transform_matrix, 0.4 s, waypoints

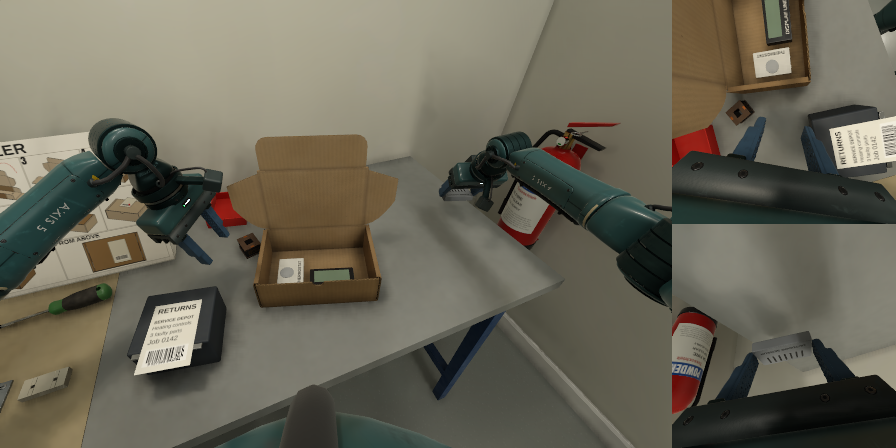R 709 -370 930, 56 0 -83, 1 100 1, 75. L 491 190 990, 9 -25 -96, -93 33 -17, 50. Base. Head -4 41. Camera 114 -6 1354, 75 -5 -66, -7 -100 0
right matrix: -0.831 0.014 0.556 0.709 0.015 1.000 -0.002 -0.370 -0.556 0.007 -0.831 0.930; gripper: 0.075
left matrix: -0.359 -0.929 0.086 0.491 -0.911 0.328 -0.251 0.190 0.205 -0.168 -0.964 0.990; gripper: 0.050
base: 0.000 0.000 0.000
head: -0.069 0.715

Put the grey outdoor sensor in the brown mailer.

right matrix: -0.780 0.366 0.508 0.644 0.387 0.920 -0.067 -0.311 -0.491 0.144 -0.859 0.932; gripper: 0.071
left matrix: -0.359 -0.929 0.086 0.491 -0.911 0.328 -0.252 0.191 0.206 -0.169 -0.964 0.990
